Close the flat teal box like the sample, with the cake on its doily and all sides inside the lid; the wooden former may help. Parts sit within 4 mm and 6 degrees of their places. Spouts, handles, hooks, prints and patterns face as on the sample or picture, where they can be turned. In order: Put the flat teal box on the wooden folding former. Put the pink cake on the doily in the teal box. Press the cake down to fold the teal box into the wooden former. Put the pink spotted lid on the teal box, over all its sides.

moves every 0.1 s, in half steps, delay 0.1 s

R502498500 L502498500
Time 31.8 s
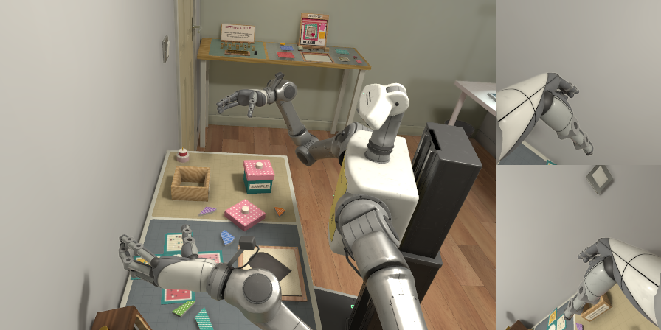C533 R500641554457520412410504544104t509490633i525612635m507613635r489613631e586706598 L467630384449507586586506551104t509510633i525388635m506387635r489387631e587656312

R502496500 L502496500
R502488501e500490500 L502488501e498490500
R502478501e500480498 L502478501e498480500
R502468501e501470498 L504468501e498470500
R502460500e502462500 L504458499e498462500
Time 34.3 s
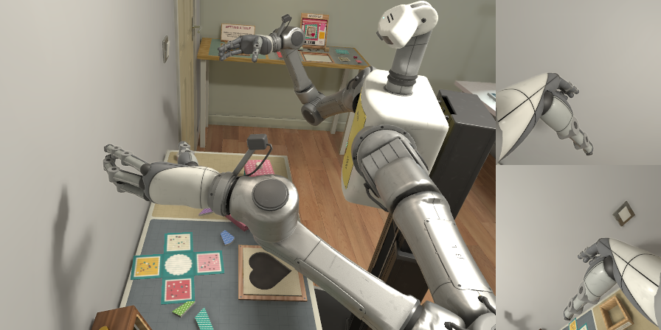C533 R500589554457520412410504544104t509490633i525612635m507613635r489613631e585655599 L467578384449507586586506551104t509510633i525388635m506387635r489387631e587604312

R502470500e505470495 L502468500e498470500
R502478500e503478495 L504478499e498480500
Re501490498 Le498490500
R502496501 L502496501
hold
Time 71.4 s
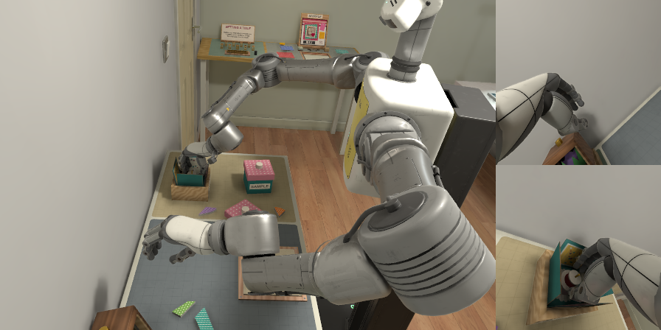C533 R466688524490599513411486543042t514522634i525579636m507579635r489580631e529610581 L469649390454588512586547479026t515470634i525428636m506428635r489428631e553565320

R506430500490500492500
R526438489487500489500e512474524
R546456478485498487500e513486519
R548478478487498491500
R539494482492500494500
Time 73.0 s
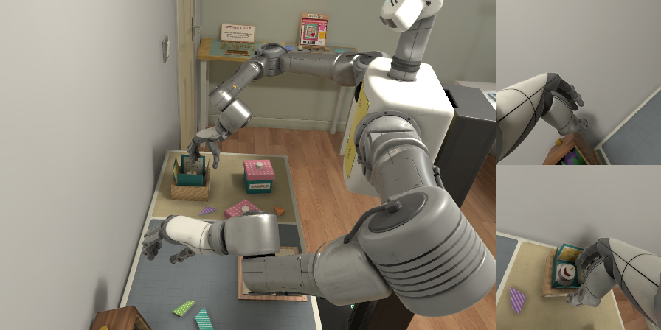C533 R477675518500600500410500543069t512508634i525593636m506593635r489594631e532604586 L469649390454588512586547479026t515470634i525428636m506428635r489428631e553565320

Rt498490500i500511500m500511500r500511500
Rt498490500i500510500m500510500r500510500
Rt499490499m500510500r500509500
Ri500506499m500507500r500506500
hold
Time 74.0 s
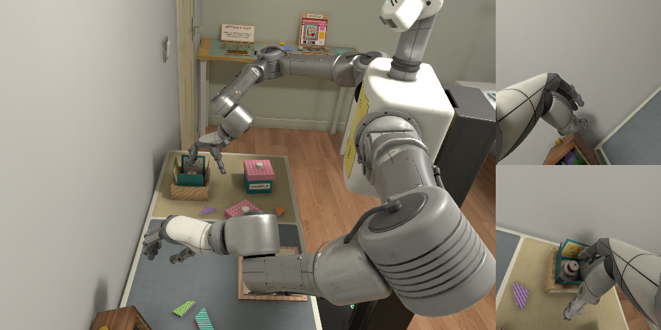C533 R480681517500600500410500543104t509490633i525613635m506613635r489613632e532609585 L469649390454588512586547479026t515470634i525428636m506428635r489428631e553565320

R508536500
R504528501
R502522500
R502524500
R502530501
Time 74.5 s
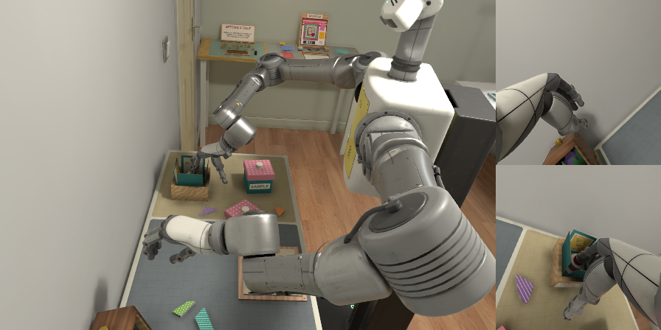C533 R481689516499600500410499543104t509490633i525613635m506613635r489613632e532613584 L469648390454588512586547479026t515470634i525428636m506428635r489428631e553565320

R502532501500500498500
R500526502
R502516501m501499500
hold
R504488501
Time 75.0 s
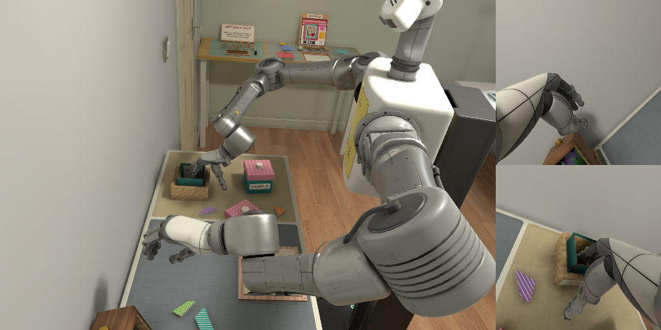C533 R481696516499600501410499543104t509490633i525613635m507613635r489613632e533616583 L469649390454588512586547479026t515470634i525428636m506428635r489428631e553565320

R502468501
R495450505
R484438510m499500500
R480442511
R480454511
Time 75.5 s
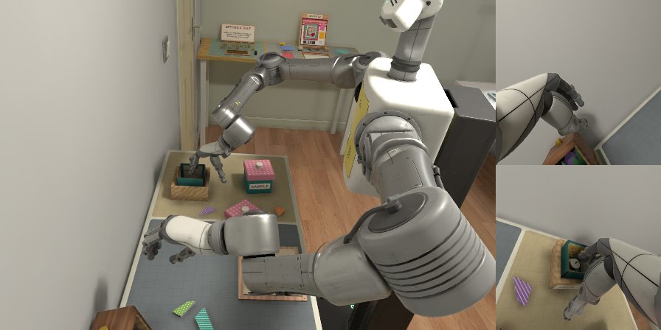C533 R478685517500600500410500543104t509490633i525613635m507612635r489613632e532608585 L469649390454588512586547479026t515470634i525428636m506428635r489428631e553565320

R488472509
hold
hold
hold
hold
hold
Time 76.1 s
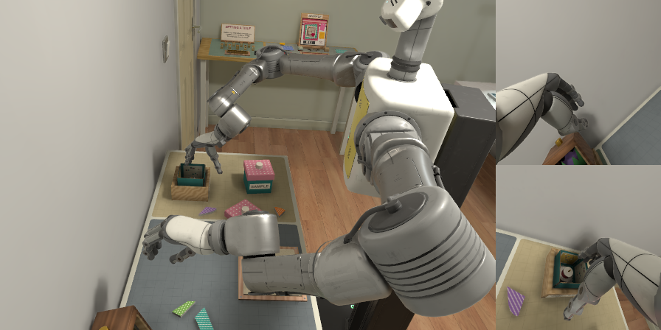C533 R476680519500600500410500543104t509490633i525613635m506612635r489613632e532606586 L469649390454588512586547479026t515470634i525428636m506428635r489428631e553565320

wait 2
Ri498500500m500491500r500497500
Ri496500500m499469493r499473499
Ri493499500m499445471r499441481
Ri494499500m500449456r500439454
Ri496500500m502471456r501462448
Rr502489465
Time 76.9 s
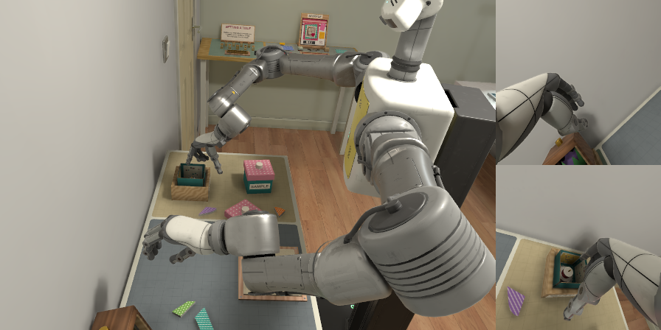C533 R476680519500600500410500543075t509490633i517612635m506549591r488544588e532606586 L469649390454588512586547479026t515470634i525428636m506428635r489428631e553565320

Rr501499487
Rm500500497r501500494
R504498499498498500500t501504501i500498501r500501496
R513494495496494501500t501508501i499494501
R522492488492488500500t502510500i500491500e517508518
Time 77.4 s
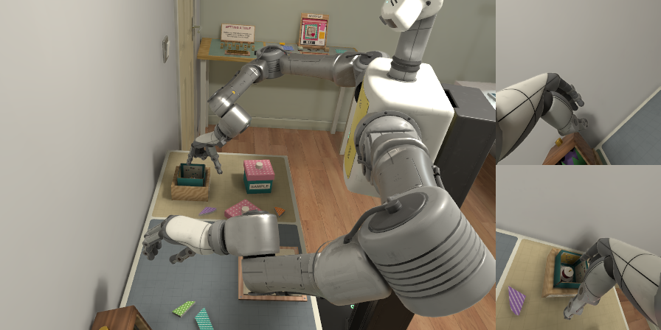C533 R477680518500600499409500541067t509494634i516608636m506547580r489543572e532606586 L469649390454588512586547479026t515470634i525428636m506428635r489428631e553565320

R533490482486482501500t502510500i500490500e525506527
R542490477482478502500t502510500i500491500
R547492474480474501500t502510500i500491500
R548494470478472501500t502510500i500490500
R548496470478472501500t500501500i500499500r500500499
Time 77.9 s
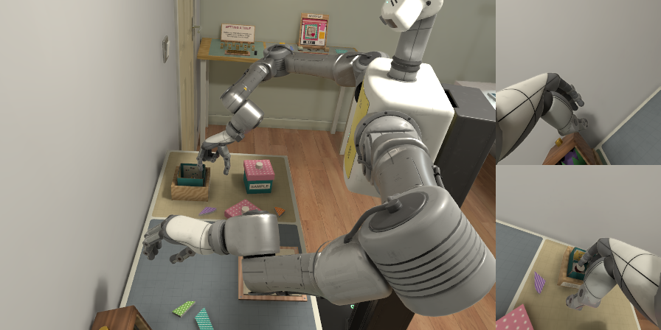C533 R487678510500599483402504520043t512511634i516591636m506547580r489544572e540606594 L469649390454588512586547479026t515470634i525428636m506428635r489428631e553565320

R549498471478472501500t500506500i500495500m500500498r500500498
R549498471476472502500t500501500i500498500m500499500r500500499
R550500469476472502500t501503500i500496500
R550502469478474501500t500498500i500500499m500500501r500500501
R550508469478474501500t500503500i500495500m500500499r499500500
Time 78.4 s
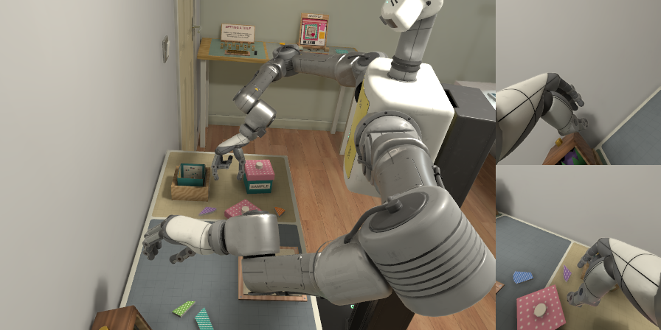C533 R501678501506593464400504494037t512513634i516587635m506547580r489544571e550609601 L469649390454588512586547479026t515470634i525428636m506428635r489428631e553565320

R550516467478472501500t500499500i500499500m501500500r500500501
R551528467478474501500t501503500i500499500
R545548472484482500500i500496500r501500500
R534560479492488500500t500499500i499500500
R523554486t500499500i500501500m499500500
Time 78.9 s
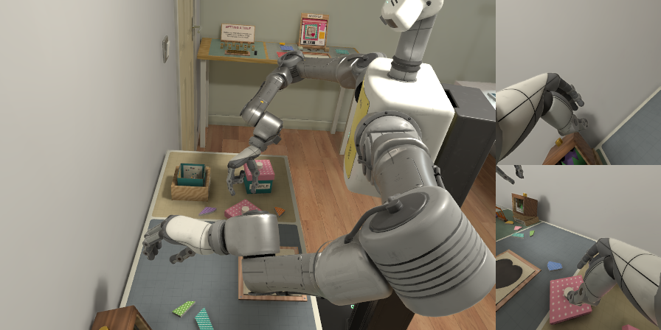C533 R512687492513587452404500474033t513515634i516583635m507547580r490544571e555618602 L469649390454588512586547479026t515470634i525428636m506428635r489428631e553565320

R515540492498500500500t500501500r499500500
R507520496
hold
hold
R502500501
hold
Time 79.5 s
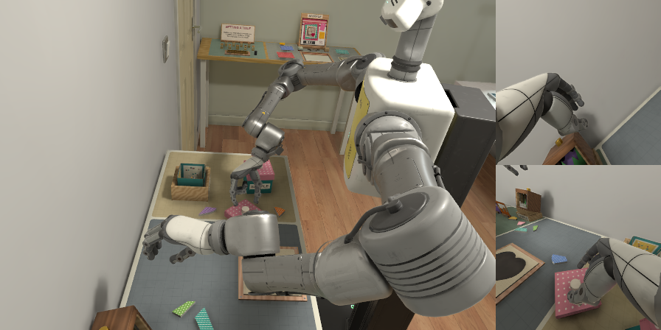C533 R514693491513587452404500474034t513516634i516585635m506547580r489544571e557623601 L469649390454588512586547479026t515470634i525428636m506428635r489428631e553565320

R502498501
hold
hold
R502502501
R500516502500498500500t501503500i500496500
R500530502t501504500i500495500
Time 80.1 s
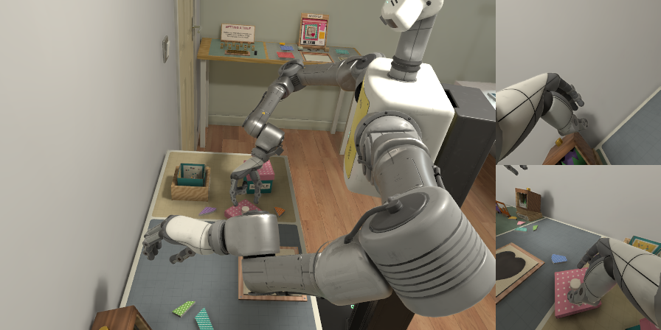C533 R514694491514587452404500473033t513517634i516585635m506547580r489544571e556623601 L469649390454588512586547479026t515470634i525428636m506428635r489428631e553565320

R500530502t501504500i500495500
R502524501t501503500i500495500
R504514501t501503500i500495500
Rt501503500i500495500
Rt501503500i500495500
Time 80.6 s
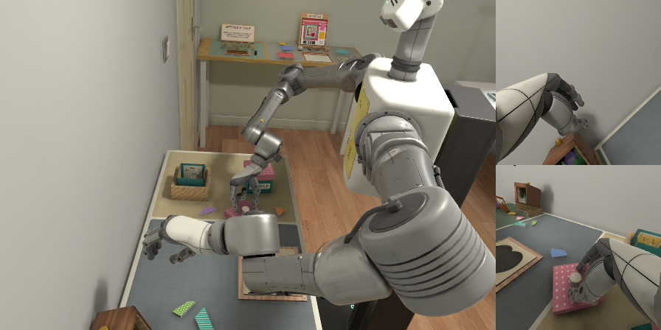C533 R514700491514587452404500473023t514522634i517577636m506547580r489544571e557626600 L469649390454588512586547479026t515470634i525428636m506428635r489428631e553565320

Rt501504500i500495500
Ri499495500
Rt500504500i499495500
Rt501504500i500494500
Ri501494500
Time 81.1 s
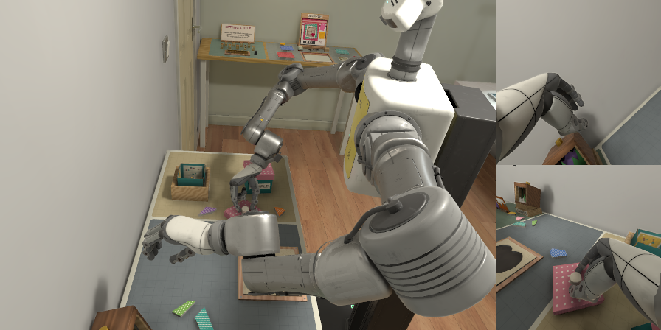C533 R514700491514587452404500473014t515528634i516570636m506547580r489544571e557626600 L469649390454588512586547479026t515470634i525428636m506428635r489428631e553565320

Rt501504500i501494500
Rt500499500i500498499
Rt500505499i500494498m500500499r500500499
Rt501511497i501489496m500500497r500500497
Rt501515496i502486495
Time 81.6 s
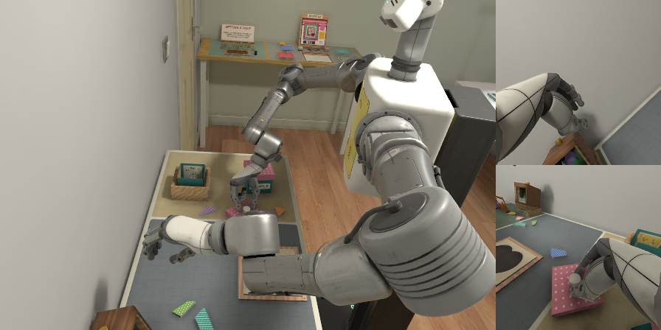C533 R514700491514587452404500473011t515529634i517565635m506547579r489544570e557626600 L469649390454588512586547479026t515470634i525428636m506428635r489428631e553565320

Rt501515497i502487496m500500496r500500497
Rt501514497i502487496r500500497
Rt501514497m500500497r500500497
R502496501t501514496m500500497r500501497
R500476502500502500500t501514496m500500497r500501497
R497454505500506500500t501514496m500500497r500501497
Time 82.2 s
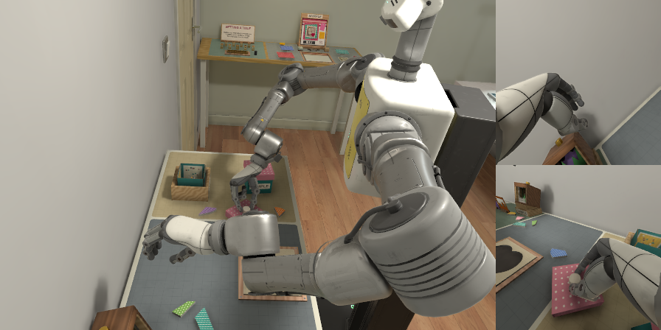C533 R514699491514587452404500473011t515530634i517565635m507547574r489544564e557625600 L469649390454588512586547479026t515470634i525428636m506428635r489428631e553565320

R486430512500514500500t501514496m500500497r500501497
R476414520500524500500t501514497m500500497
R466410529500532500500t501514497m500500497r500501498e504466516
R455414536500536500500t501514497m500501498r500501499e499466513
R443430543500536500500t501514496m500501498e496470507
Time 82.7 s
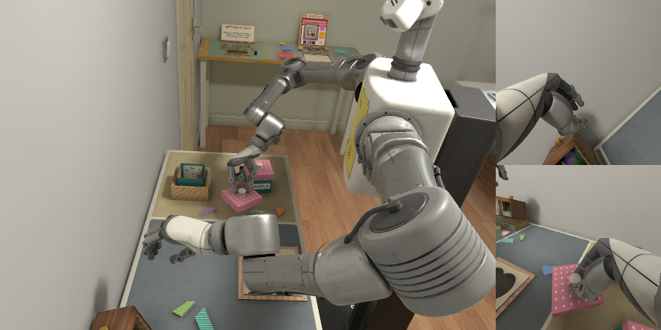C533 R507679496504587450400500493011t515530634i517565635m507547569r489546560e558617604 L469649390454588512586547479026t515470634i525428636m506428635r489428631e553565320

R432450550500536502500t501514496e495476505
R423470556500536502500t501514496
R416484560500536500500t501514496
R414494562500536500500t501514496
R416502562500534502500t500514496
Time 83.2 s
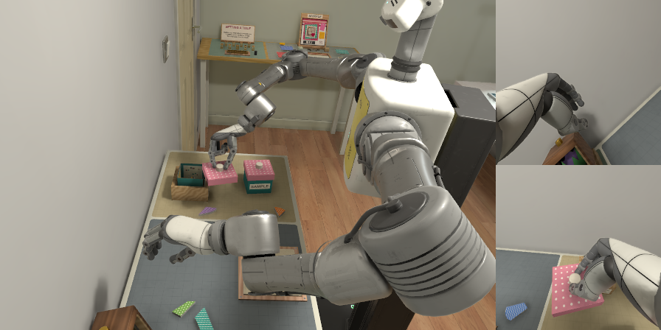C533 R485669511487587452404501527011t515530634i517565635m507548568r489546560e557613605 L469649390454588512586547479026t515470634i525428636m506428635r489428631e553565320

R421512557500528502500t500514496
R430520550500522502500t500514497
R449524537500514502500t500514497
R471526524t500514496
R488518511t500514496
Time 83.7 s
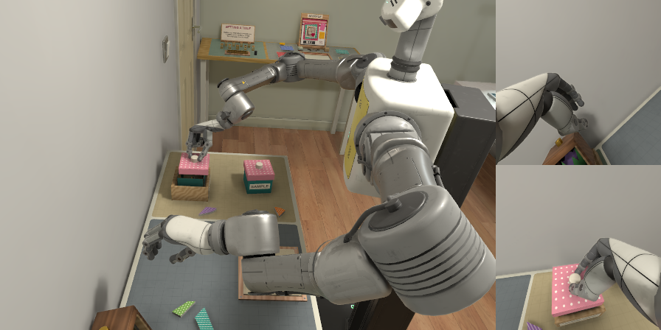C533 R466673523477587455411501546011t515530634i517565635m507548568r489546560e554616602 L469649390454588511586547479026t515470634i525428636m506428635r489428631e553565320

Rt500514496
Rt500514496
Rt500514496
R502500501t500514496
Rt500514496
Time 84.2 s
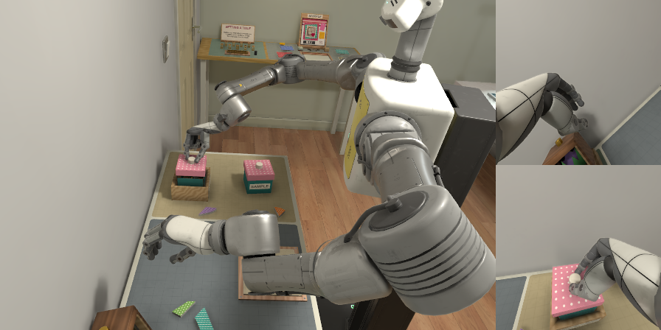C533 R465675524477587455411500546011t515530634i517565635m507548568r489546560e554617602 L469649390454588512586547479026t515470634i525428636m506428635r489428631e553565320

Rt500514496
Rt500514496
Rt500514497
Rt500514497
Rt500514496
R501504504t500514496
R501512504t500514496
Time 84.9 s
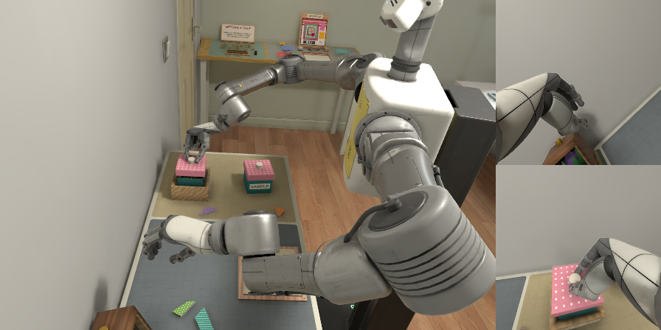C533 R465675524477587456411500546011t515530634i517565635m507548568r489546560e554617602 L469649390454588512586547479026t515470634i525428636m506428635r489428631e553565320

R501514504t500514496
R500512502t500514496
R502512501t500514496
R502512501t500514496
R502514500t500514496
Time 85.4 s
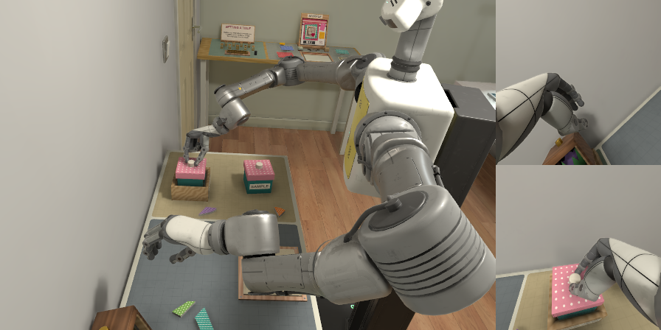C533 R465680525477587456411500546011t515530634i517565635m507548568r489546560e555619602 L469649390454588512586547479026t515470634i525428636m506428635r489428631e553565320

R502516500t500514496
R502518501t500514497
R502518501500502500500t500514497
R502512501t500514496
Rt500514496
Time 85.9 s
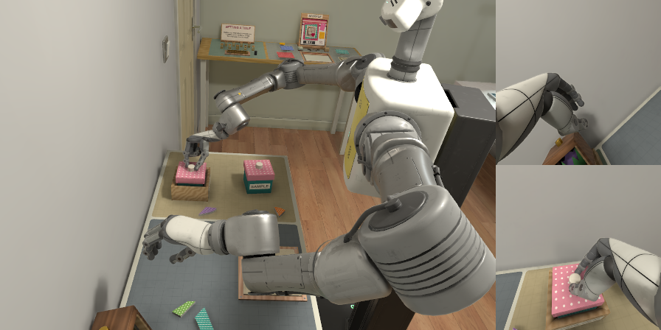C533 R465684525477587456411500547011t515530634i517565635m507548568r489546560e555622600 L469649390454588511586547479026t515470634i525428636m506428635r489428631e553565320

Rt500514496
Rt500514496
R502500501t500514497
Rt500514497
Rt500510498i502490497
R502498501t500504499i501497499
Rt500500499i500501500
Rt500499500
Rt500499500i499500500
R502496501t500499500i500501500
Rt500497500i500503500
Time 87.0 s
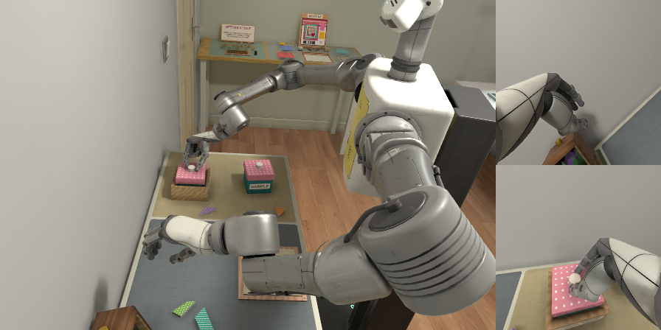C533 R465684525477587456412500547014t515528634i517567636m507548567r489546560e555622601 L469649390454588512586547479026t515470634i525428636m506428635r489428631e553565320

Rt499494500i500509500m500499503r500499503
Rt499495500m500499505r500498506
Rt500498500m500498508r501497507
Rt500501500m500499508r500499507
R502490501t500499500i500503500m500500507
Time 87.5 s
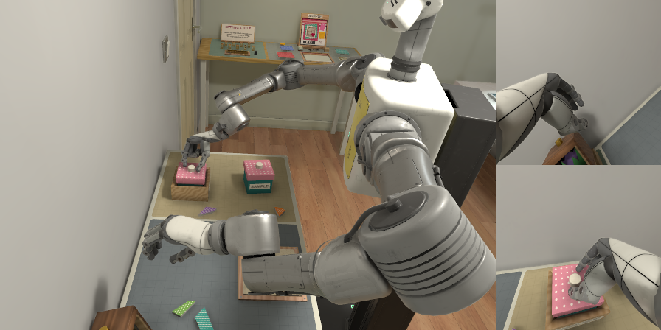C533 R465684525477587456412500547023t514523634i517577636m507546574r489543567e555622601 L469649390454588512586547479026t515470634i525428636m506428635r489428631e553565320

R502472501t499495500i499506500m500501504r500500503
R507452502t499492500i500509500
R516438504t499491500i500509500
R531430507
R548430513
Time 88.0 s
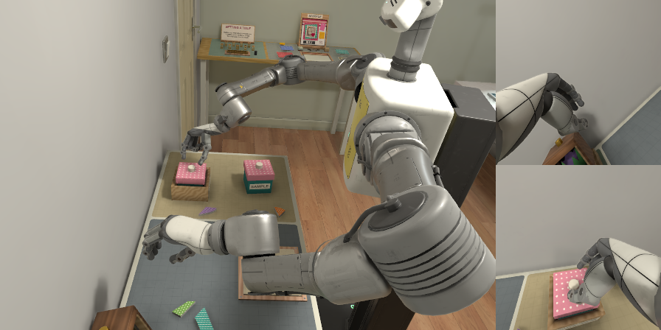C533 R467673525477587456412500547036t513515634i516587636m507547580r489543571e556614604 L469649390454588512586547479026t515470634i525428636m506428635r489428631e553565320

R558436517t500499500
R556446517
R547458515
R535470510
R522482507
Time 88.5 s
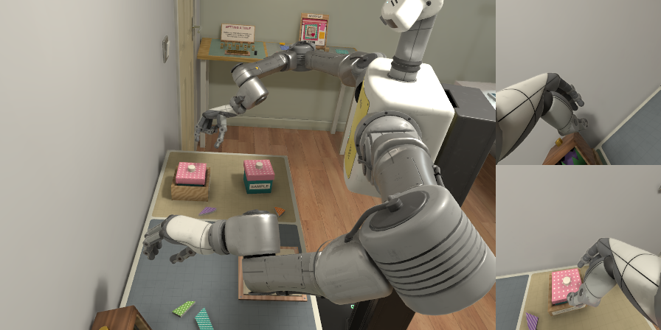C533 R480658529476587456412500547039t512513634i516588636m507547580r489543571e565605611 L469649390454588512586547479026t515470634i525428636m506428635r489428631e553565320

hold
hold
hold
hold
hold
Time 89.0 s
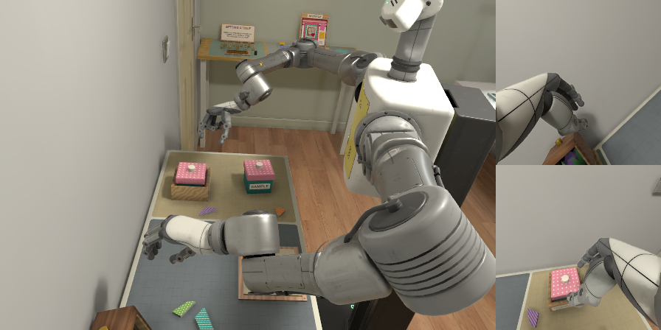C533 R482657530477587456412500547039t512513634i516588636m507547580r489543571e566604612 L469649390454588512586547479026t515470634i525428636m506428635r489428631e553565320

hold
hold
hold
hold
hold
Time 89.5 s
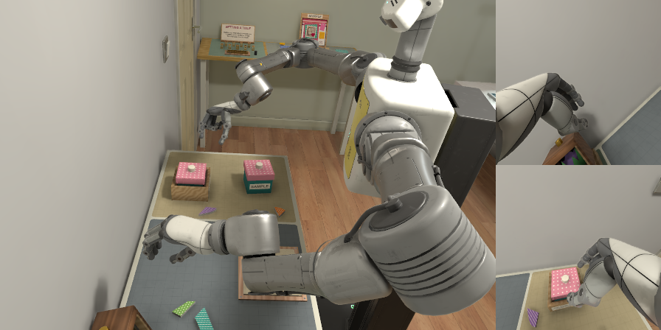C533 R482657530477587456412500547039t512513634i516588636m507547580r489543571e566604612 L469649390454588511586547479026t515470634i525428636m506428635r489428631e553565320

hold
hold
hold
hold
hold
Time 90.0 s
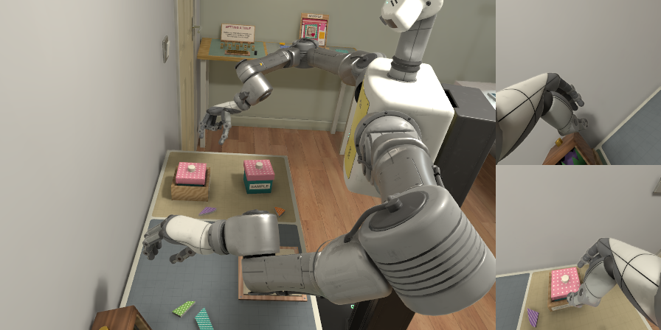C533 R482657530477587456412500547039t512513634i516588636m507547580r489543571e566604612 L469649390454588511586547479026t515470634i525428636m506428635r489428631e553565320

done
